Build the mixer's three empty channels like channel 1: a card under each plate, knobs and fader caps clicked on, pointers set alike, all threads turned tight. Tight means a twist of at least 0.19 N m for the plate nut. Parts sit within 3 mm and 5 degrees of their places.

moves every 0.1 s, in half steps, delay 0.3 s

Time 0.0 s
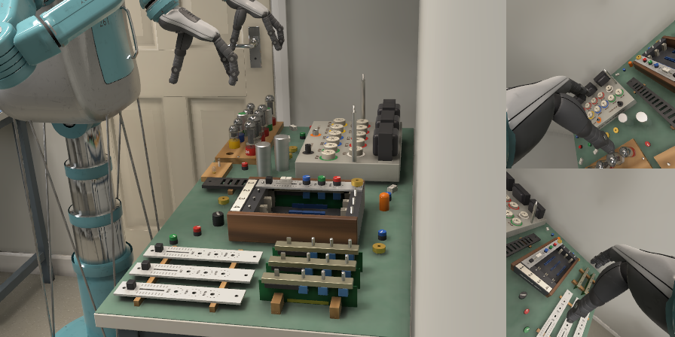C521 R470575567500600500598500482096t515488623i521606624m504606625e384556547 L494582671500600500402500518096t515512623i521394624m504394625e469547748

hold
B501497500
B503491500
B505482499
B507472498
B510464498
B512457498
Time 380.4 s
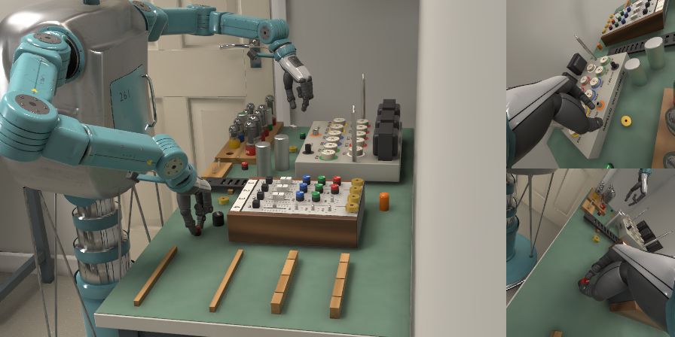C521 R459658576500600500546500589003t516533624i516560625m507544570e400580514 L522631704500600500433500574012t515472624i515434625m507456574e453578770

R500490500m500500497
R500470500502502499500
R506446500502508499500m500500497
R515426500500514500500
R532418500498518501500m500501497
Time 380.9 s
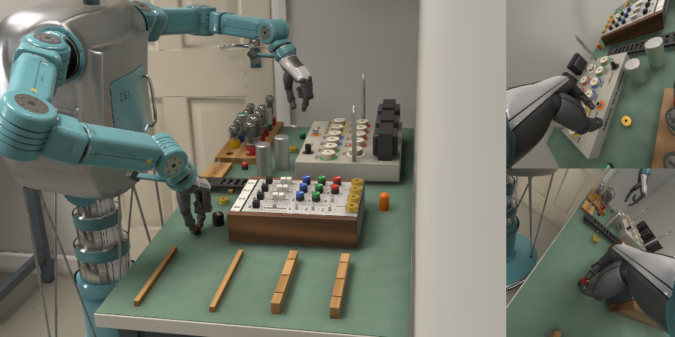C521 R459657576500600500546500589003t516533624i516560625m507544567e399579514 L522631704500600500433500574012t515472624i515434625m507456574e453578770

R553422497501522502500e522476502
R575436497501522502500
R591454495500522500500
R600472495500522500500
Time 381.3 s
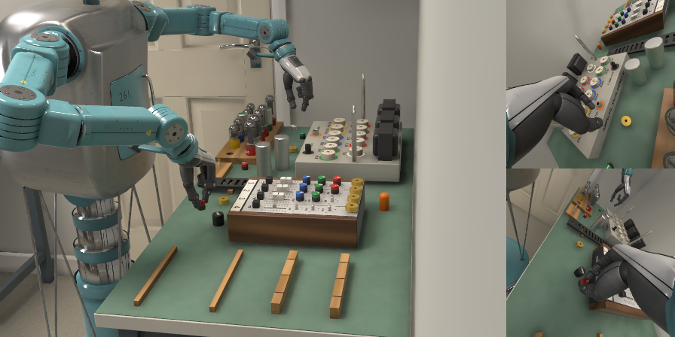C521 R464641576501600500556500583004t516533624i516560625m507544564e397575513 L522631704500600500433500574012t515472624i515434625m507456574e453578770

R604484495500522500500
R604490495499520498500
R604492495499520498500e571496531
R604492495499522498500e571494535
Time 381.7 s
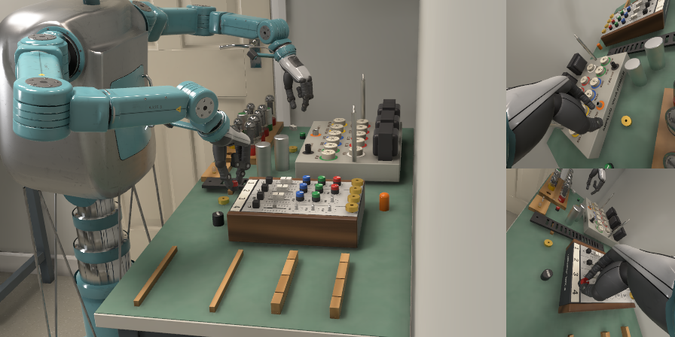C521 R484632575500600500568500573004t516533624i516560625m507545563e409573515 L522631704500600500433500574012t515472624i515434625m507456574e453578770

R604492495499522498500e571496540
R602498494499522498500e569500545
R601502493499522498500
R591510495499520498500
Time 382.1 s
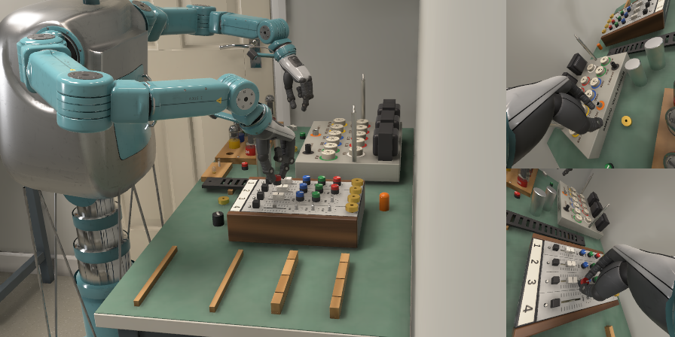C521 R506630574500600500579500561004t516533624i516560625m507545563e425572522 L522631704500600500433500574012t515472624i515434625m507456574e453578770

R574522495497516499500
R550530496497512499500
R525534498499508498500
R508528499499504498500
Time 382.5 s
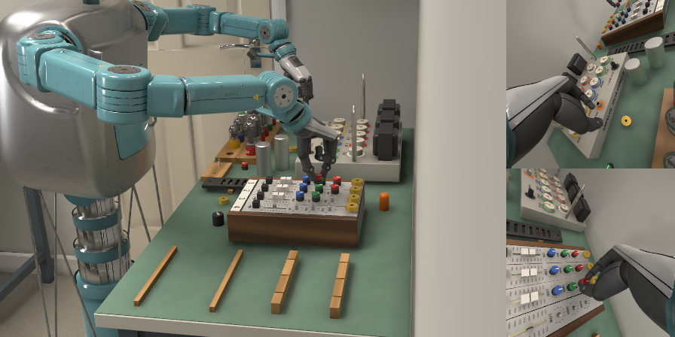C521 R526631573499600501587500549004t516533624i516560625m507545563e439573532 L522631704500600500433500574012t515472624i515434625m507456574e453578770

hold
hold
hold
R501504497500498500500
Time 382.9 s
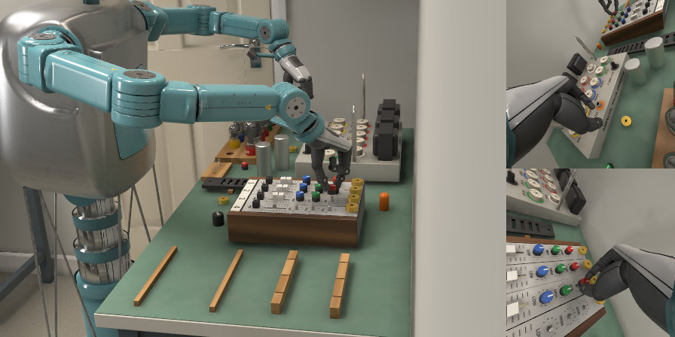C521 R531637572500600500590500544004t516533624i516560625m507545563e444577537 L522631704500600500433500574012t515472624i515434625m507456574e453578770

R501506497500496500500
R499508498500496500500
R500508500
R500510500
R500510500
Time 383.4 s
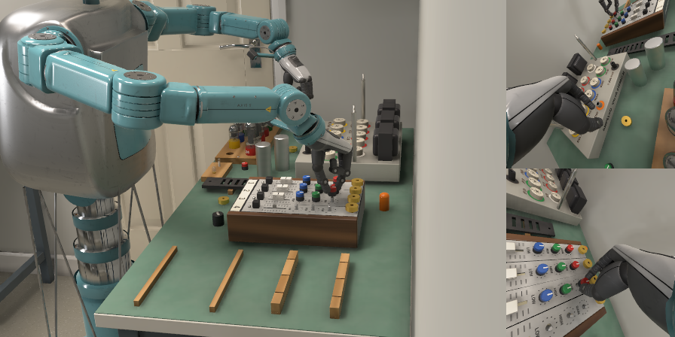C521 R532637572500600500589500545004t516533624i516560625m507545563e444577537 L522631704500600500433500574012t515472624i515434625m507456574e453578770

R500510500
R500510500
R500508500
hold
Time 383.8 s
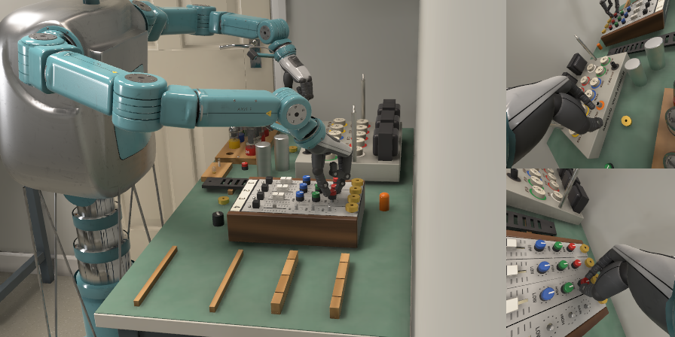C521 R532639572500600500589500546004t516533624i516560625m507545563e444579538 L522631704500600500433500574012t515472624i515434625m507456574e453578770

hold
Rt501505499i501495499
Rt501500500i500499500
Rt500499500i500501500
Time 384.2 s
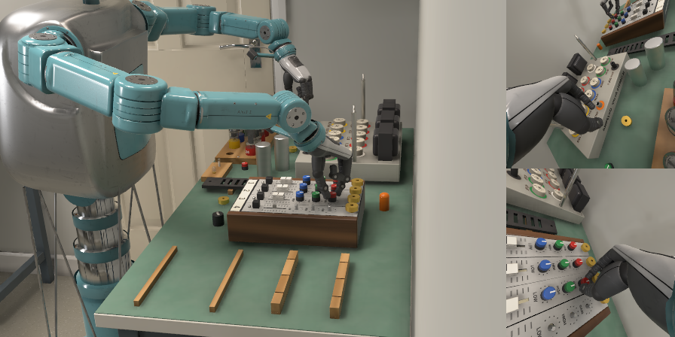C521 R532640572500600500589500546004t516533624i516560625m507545563e444579538 L522631704500600500433500574012t515472624i515434625m507456574e453578770

Rt500499500i500502500
Rt500498500i500502500
Rt500498500i500502500
hold
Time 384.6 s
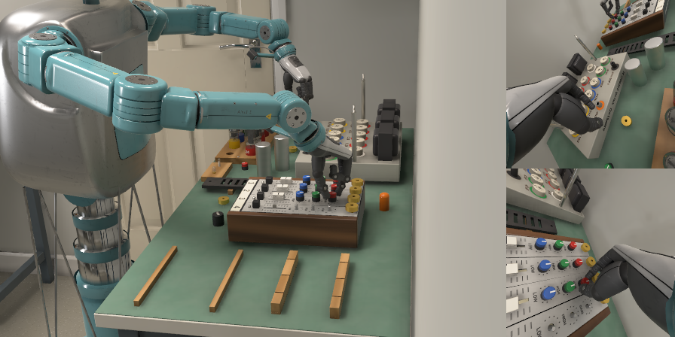C521 R532640572500600500589500546006t516532624i516561625m507545563e444579538 L522631704500600500433500574012t515472624i515434625m507456574e453578770

Rt500498500i500502500m500499504
Ri499502500m500499506
Rt499499500m500499508
hold
Ri500501500m499500505
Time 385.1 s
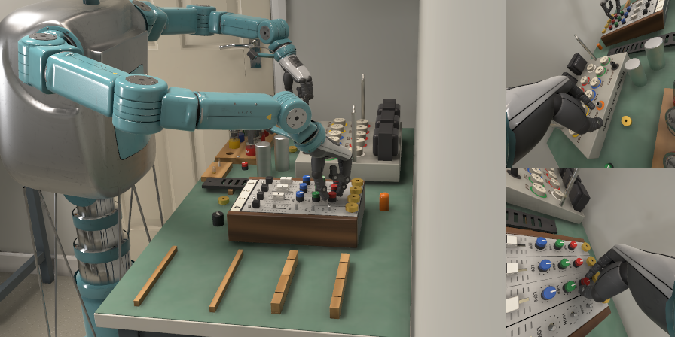C521 R532641572500600500589500546010t516529624i516564625m507544563e444579538 L522631704500600500433500574012t515472624i515434625m507456574e453578770

Rt500499500m499500502
Rm500500502
Rm500500502
R500490500
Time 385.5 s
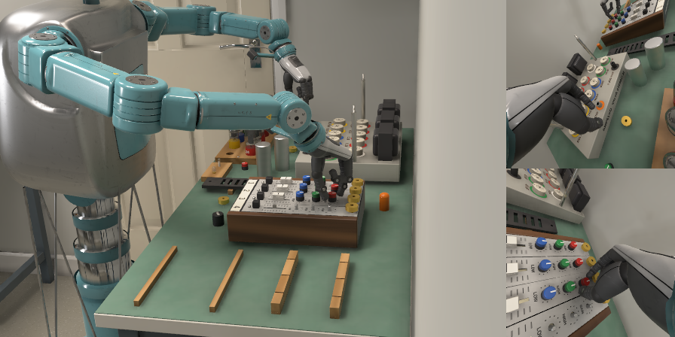C521 R532641572500600500589500546011t515529624i515566625m506543572e444579538 L522631704500600500433500574012t515472624i515434625m507456574e453578770

R500472500
R497466497498500505500
R491476495493500514500
R486488493491500519500
R485496491489500520500
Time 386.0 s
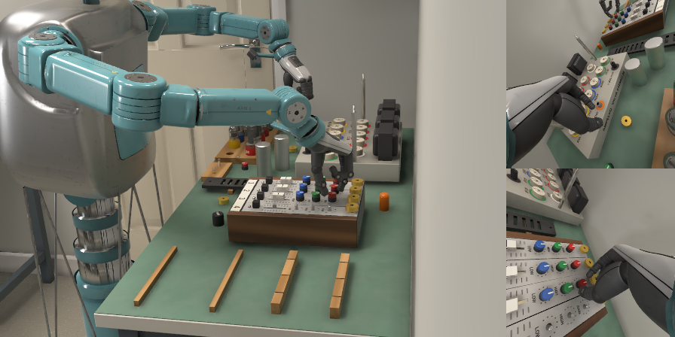C521 R532637572500600500589500546012t515528624i515566625m506543574e444578538 L522631704500600500433500574012t515472624i515434625m507456574e453578770

R488504492492500516500e514484514
R495506498
R500508500
R500508500
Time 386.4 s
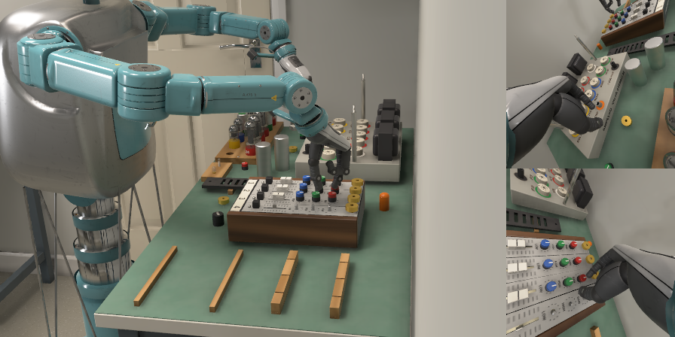C521 R528635570487599493588515546012t515528624i515566625m506543574e446575540 L522631704500600500433500574012t515472624i515434625m507456574e453578770

R499510498
R500510500
R500512500
R499516498
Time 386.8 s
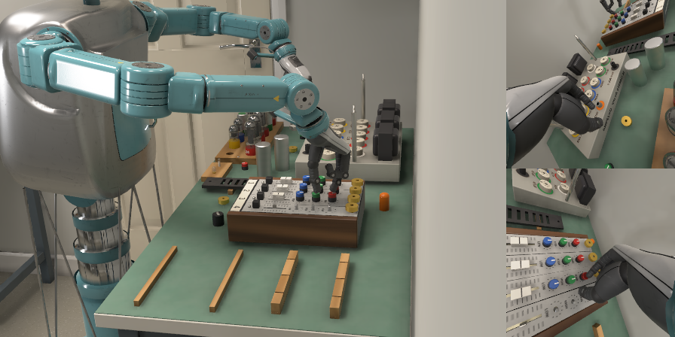C521 R528637570485599492587517546012t515528624i515566625m506543574e447574541 L522631704500600500433500574012t515472624i515434625m507456574e453578770

R497520499
R497526499
R495530498i499504501
R494534496
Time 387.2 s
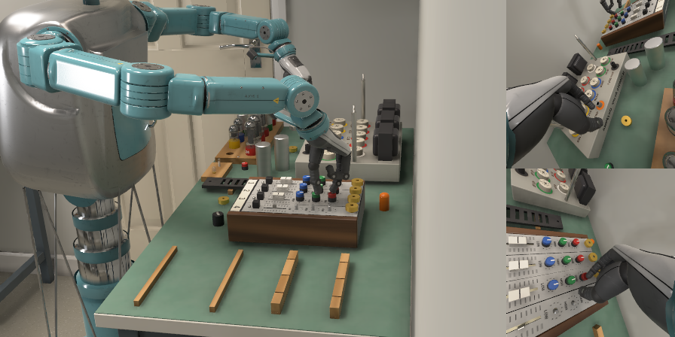C521 R528637570486599493588516546010t515528624i516563625m506543574e447574541 L522631704500600500433500574012t515472624i515434625m507456574e453578770

R492536497i498507502
R491534495i498509503
R491524495496500506500i498510503
R491510495i498512504
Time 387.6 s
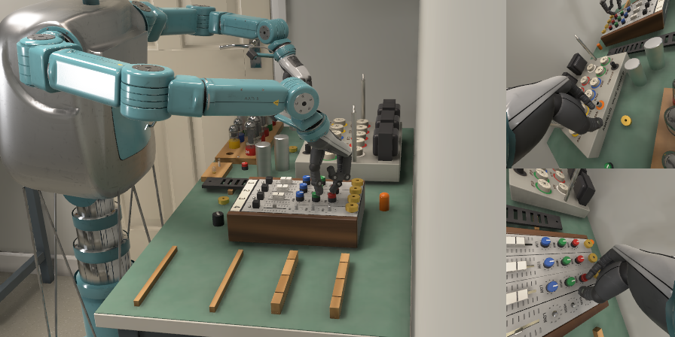C521 R529638570487599494588514546009t515528624i516560623m506543574e447575541 L522631704500600500433500574012t515472624i515434625m507456574e453578770

R491498495i498512503
R494486496i498511503
R499478498
R500476500i500501500
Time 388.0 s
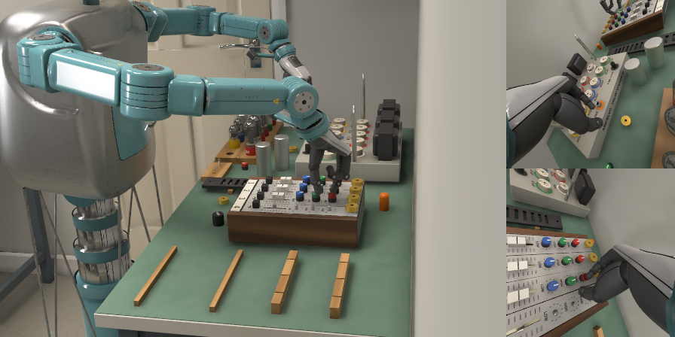C521 R528637570486599493588516545011t515528624i515564625m506543574e447575541 L522631704500600500433500574012t515472624i515434625m507456574e453578770

R500482500i501494498
Ri501494498
Ri501496499
hold
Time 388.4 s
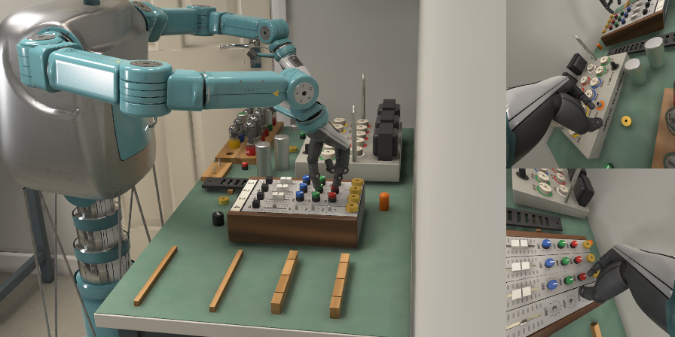C521 R528633570485599492587517545015t515528624i514572627m506543574e447573540 L522631704500600500433500574012t515472624i515434625m507456574e453578770

hold
R491502519502502499500t500498501i500501500
R481502543504504500500
R469500565504506500500t500499500e495488493
R461500583506508500500e496486495
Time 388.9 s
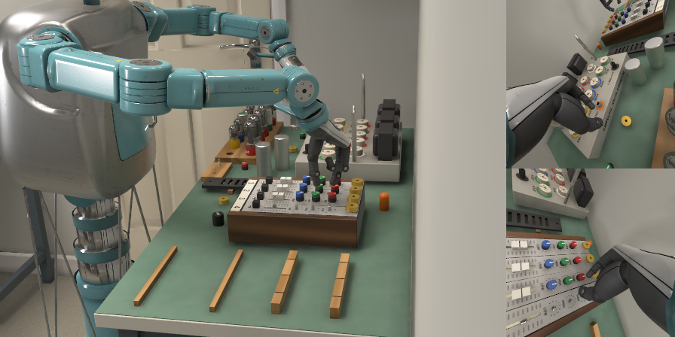C521 R528633570485598492587517545012t515528624i515566626m506543574e447572540 L522631704500600500433500574012t515472624i515434625m507456574e453578770

R455502595508510499500e499490498
R455502599508510499500
R454502602508510499500
R454500602510510498500
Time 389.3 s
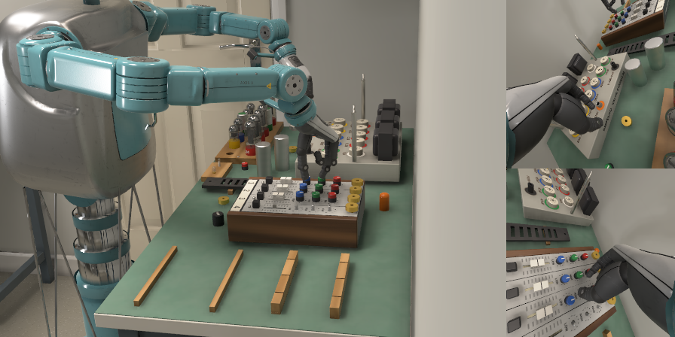C521 R522633583485599496589516542014t515526624i516567626m506543574e446571539 L522631704500600500433500574012t515472624i515434625m507456574e453578770

R453502600510510498500
R453502600508510499500e522502532
R453502600508510499500e525504539
R454502602510510498500e527510545
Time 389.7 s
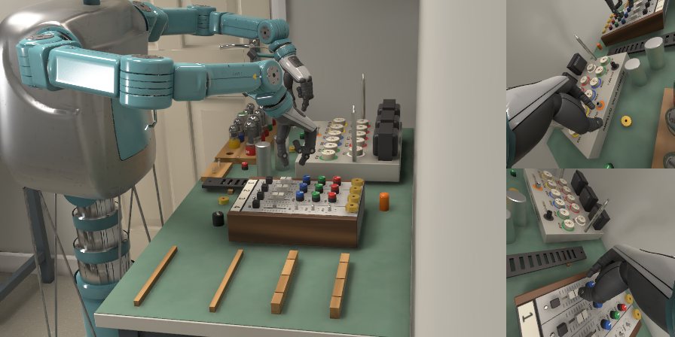C521 R512633605486599503592512536014t515526624i516567626m506543574e448570541 L522631704500600500433500574012t515472624i515434625m507456574e453578770

R454502602510510498500
R453502600508510499500
R453500600508510499500
R453502600508510499500
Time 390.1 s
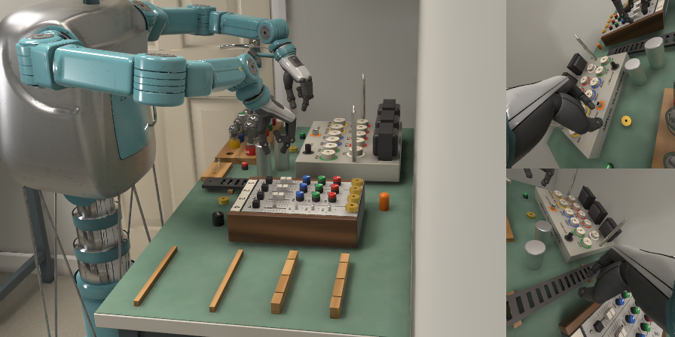C521 R502634627488599510595508530014t515526624i516567626m506543574e453572549 L522631704500600500433500574012t515472624i515434625m507456574e453578770

R454502602507510497500e524518579
R454506597507510497500e519518583
R459528584507510497500e510534576
R468554568509510496500e500550563
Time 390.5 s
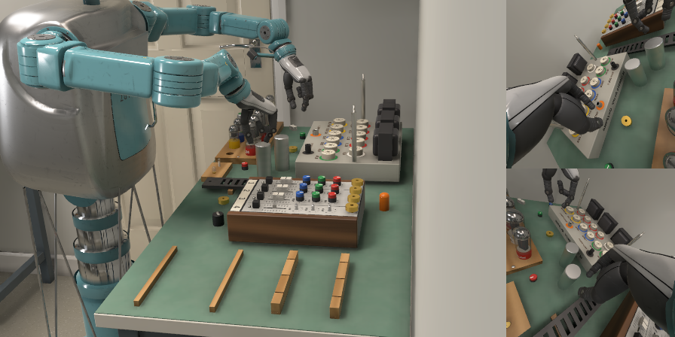C521 R493634649491598516597505524014t515526624i516567626m506543574e459576563 L522631704500600500433500574012t515472624i515434625m507456574e453578770

R480568541507508497500e490562539
R491570519506506498500e480576515
R497560503504504498500e479564502
R498544501e487538499
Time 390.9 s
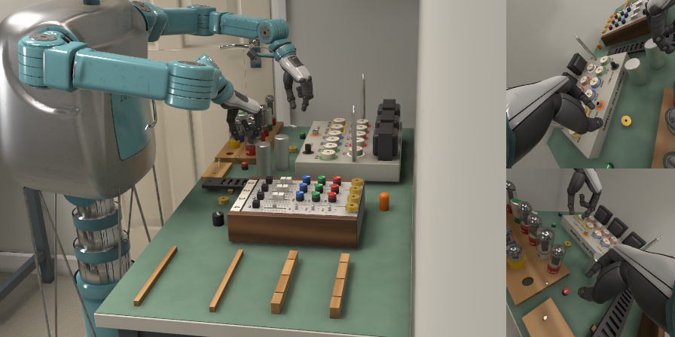C521 R484640667494597522599502516014t515526624i516567626m506543574e462583579 L522631704500600500433500574012t515472624i515434625m507456574e453578770

R500522500502502499500e494514500
R500508500
hold
hold
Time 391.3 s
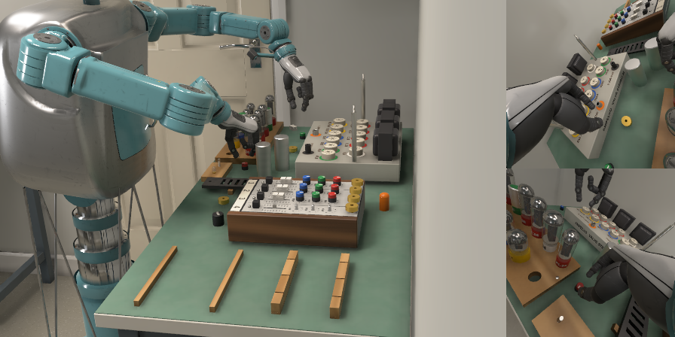C521 R483652670496597525599501513014t515526624i516567626m506543574e458596581 L522631704500600500433500574012t515472624i515434625m507456574e453578770

hold
hold
R501510502
R502520504499498498500e491524504
R500524504e486532502
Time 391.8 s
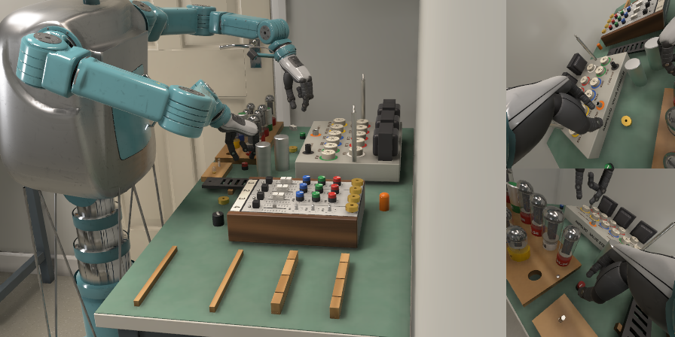C521 R483653670497597526599500513014t515526624i516567626m506543574e458596581 L522631704500600500433500574012t515472624i515434625m507456574e453578770

R501520502e487526501
R501512502
hold
R500500500
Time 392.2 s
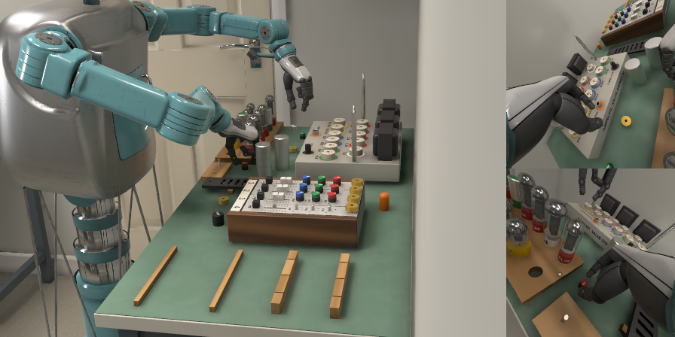C521 R483657670497597525599500513014t515526624i516567626m506543574e456600582 L522631704500600500433500574012t515472624i515434625m507456574e453578770

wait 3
Rt500505500i500494500
hold
Rt500505500i500494500
Rt500504500i500494500
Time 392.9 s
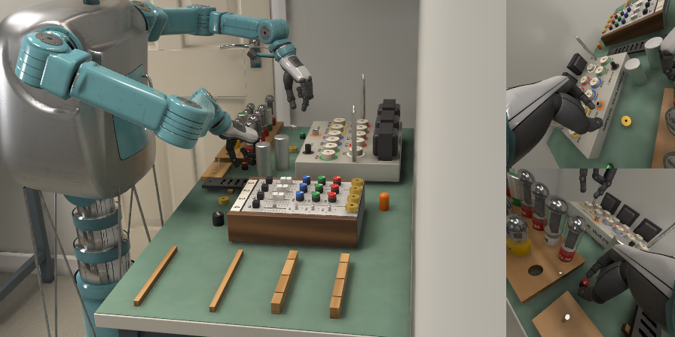C521 R483658670497597525599499513014t515526624i516567626m506543574e455602582 L522631704500600500433500574012t515472624i515434625m507456574e453578770

Rt500504500i500494500
Rt500501500i500497499
Rt500505498i501494497m500500499
Rt501510497i502490496m500500497
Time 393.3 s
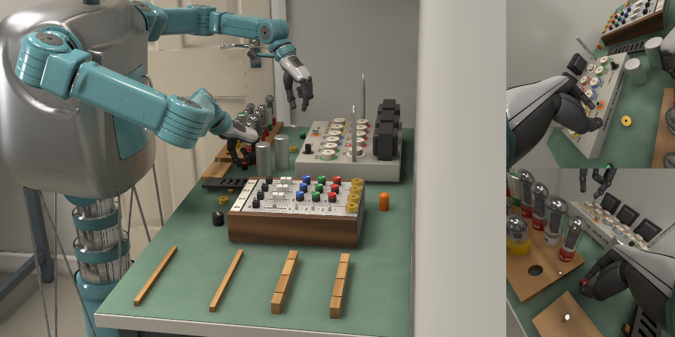C521 R483658670497597525599499513005t515531625i515560626m506543574e456602582 L522631704500600500433500574012t515472624i515434625m507456574e453578770

Rt501513496i502489496
Rm500500497
Rm500500497
Rm500500497
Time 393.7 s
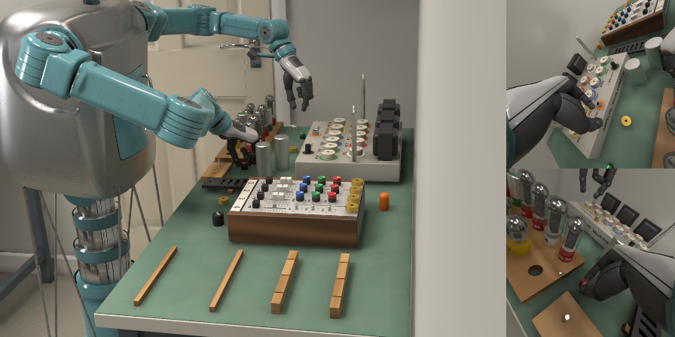C521 R483658670497597525599499513004t515532624i516558625m506544573e456602582 L522631704500600500433500574012t515472624i515434625m507456574e453578770

Rm500500497
hold
Rm500500497
R500488500
R500470500
R501446497t502512497m500500497
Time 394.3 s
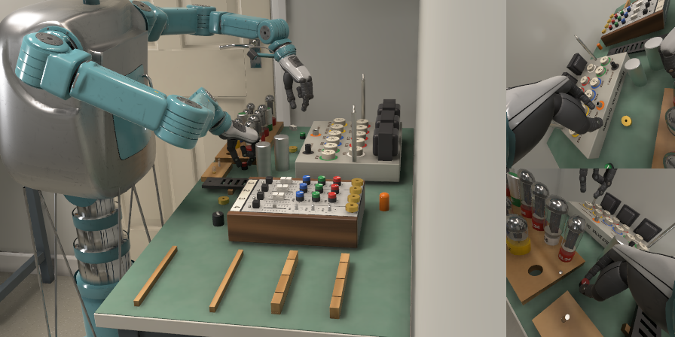C521 R483658670497597525599499513004t515532624i516558625m506544568e455602582 L522631704500600500433500574012t515472624i515434625m507456574e453578770

R504424490
R510410478e518450475
R515410463m500501498e517444463
R523422445501506502500e509452449
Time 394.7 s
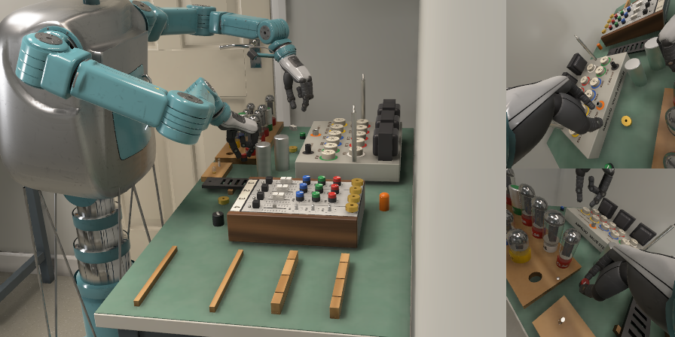C521 R483650670497597526599499513004t515532624i516558625m506544565e457599581 L522631704500600500433500574012t515472624i515434625m507456574e453578770

R531442424501516502500e499466440
R537466411500524500500e489478437
R541486405500532500500e483490438
R542500402500536500500e480498441
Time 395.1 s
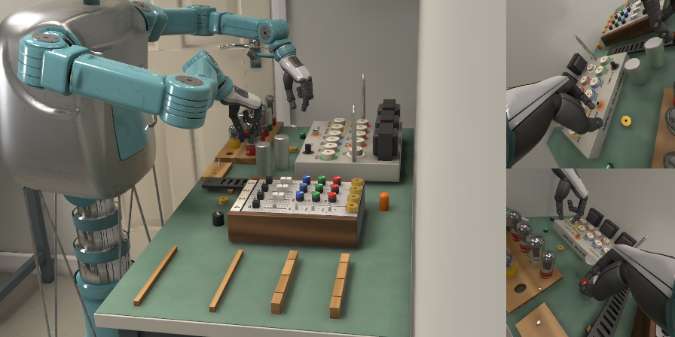C521 R487632661498596526599500510004t515532624i516559625m507545562e460589573 L522631704500600500433500574012t515472624i515434625m507456574e453578770

R542506402498536501500e479500446
R542506402498534501500e477500449
R540504403500534500500e476498452
R539504401500536500500e475498456
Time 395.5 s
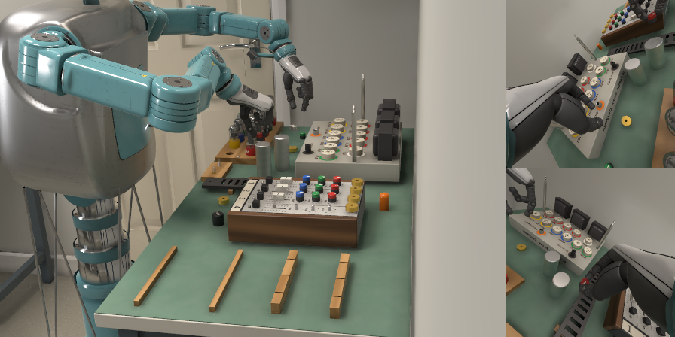C521 R496629640504596526599500486004t515532624i516559625m507545562e456586560 L522631704500600500433500574012t515472624i515434625m507456574e453578770

R542504402500536500500e478498462
R542504404498536501500e479496465
R540506403498536501500e481496469
R540504403499536498500e480496472
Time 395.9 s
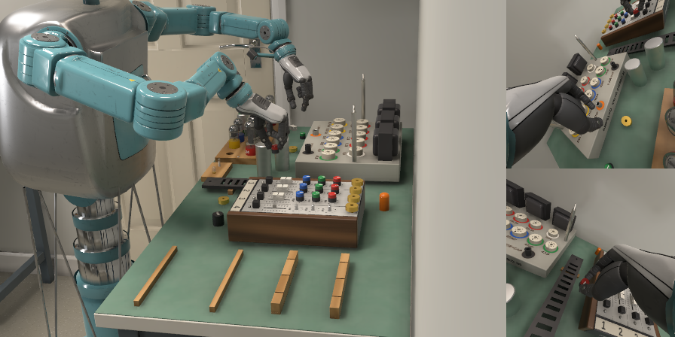C521 R505630619510596524592500461004t515532624i516559625m507545562e451586549 L522631704500600500433500574012t515472624i515434625m507456574e453578770

R540504403499536498500e481496475
R540504403500536500500
R540506403498534501500
R541506405498534501500
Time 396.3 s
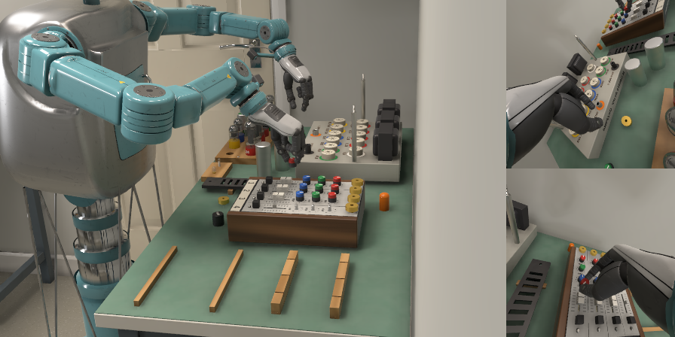C521 R513631598516596521579500438004t515532624i516559625m507545562e446585542 L522631704500600500433500574012t515472624i515434625m507456574e453578770

R539506408500534500500
R536508416500532500500e501496497
R530510427499526498500e503496501
R523514447499518498500e501502502
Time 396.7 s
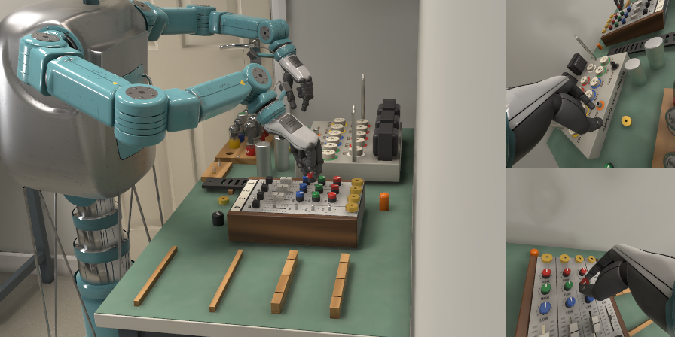C521 R522632577520597516560500420004t515532624i516559625m507545562e444585539 L522631704500600500433500574012t515472624i515434625m507456574e453578770

R515520468e499506503
R506520484
hold
R499502498
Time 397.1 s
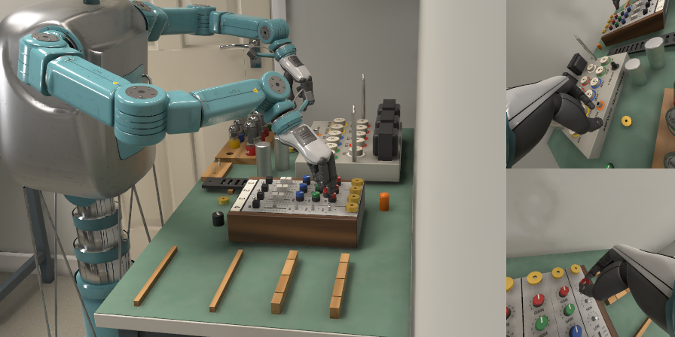C521 R528635562523597513546501411004t515532624i516559625m507545562e444584539 L522631704500600500433500574012t515472624i515434625m507456574e453578770

hold
hold
R500504500
R501506497
R501508497
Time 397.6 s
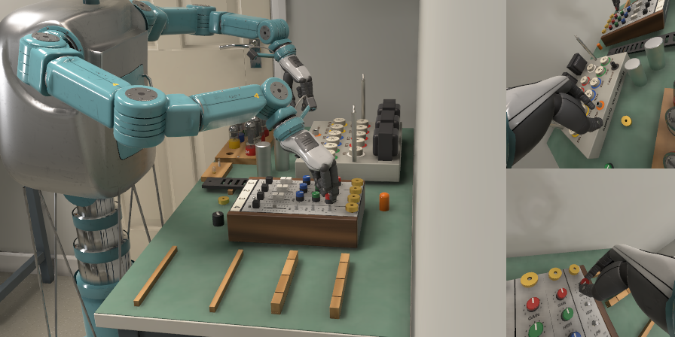C521 R528637561523597512546500411004t515532624i516559625m507545562e443585539 L522631704500600500433500574012t515472624i515434625m507456574e453578770

R500508500
R500510500
R500510500
R500512500
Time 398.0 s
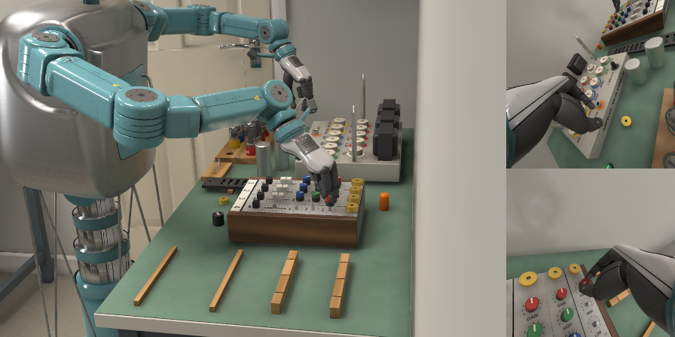C521 R529638561523597512546500411004t515532624i516559625m507545562e443586539 L522631704500600500433500574012t515472624i515434625m507456574e453578770

R500512500
R500508500
hold
hold
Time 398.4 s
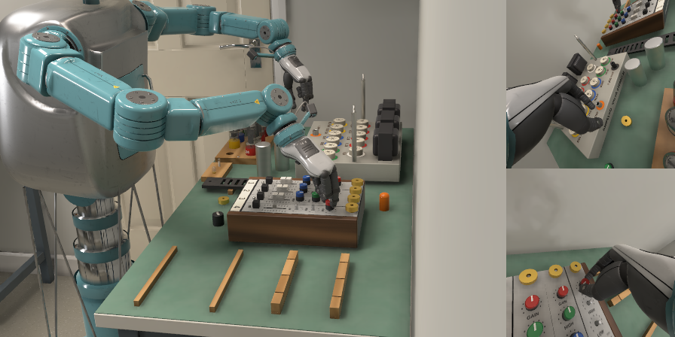C521 R529640561523597512546500411004t516532624i516558625m507545562e443587539 L522631704500600500433500574012t515472624i515434625m507456574e453578770

Rt501509497i501492498
Rt500503499i500497499
Rt500499500i500501500
Rt500498500
Rt500498500i500502500
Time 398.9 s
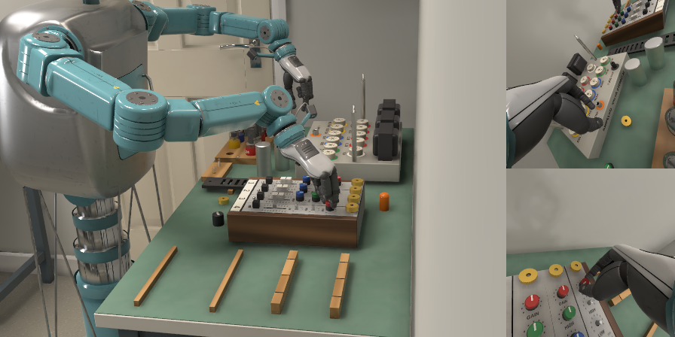C521 R529641561523596512546500411004t516532624i516559625m507545562e443587539 L522631704500600500433500574012t515472624i515434625m507456574e453578770

Rt500498500i500502500
Rt500496500i500504500
Rt500498500m500500502
Ri499503500m500499505
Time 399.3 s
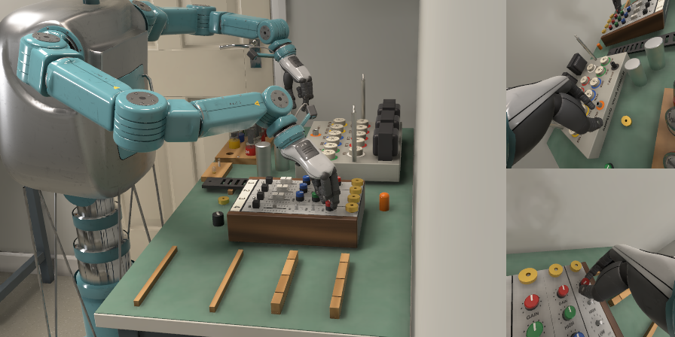C521 R528641561523597512546500411008t515530624i516560625m507545562e443587539 L522631704500600500433500574012t515472624i515434625m507456574e453578770

Rm500499508
Rm500499505
hold
Rm500500502
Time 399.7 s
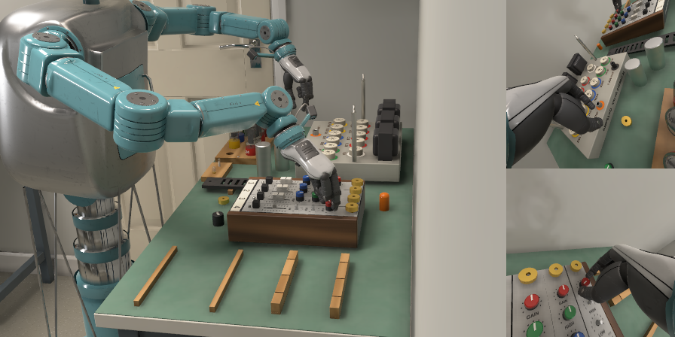C521 R528641561523597512546500411012t515528624i516564625m507544564e443587539 L522631704500600500433500574012t515472624i515434625m507456574e453578770

hold
Rm500500502
R500498500m500500502
R501492502m500500502
R502484504498494501500m500500502
R503488503496464506500m499500502
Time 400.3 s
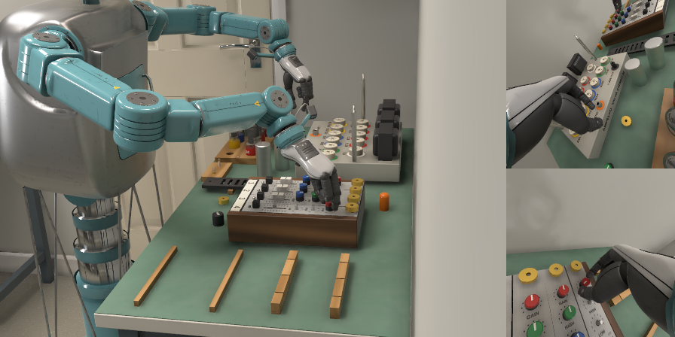C521 R529641561523597512546500411012t515528624i515565626m507543571e443587540 L522631704500600500433500574012t515472624i515434625m507456574e453578770

R504496498493430509500
R503500497490414508500e471478462
R502498499490410508500
R503498501490410506500
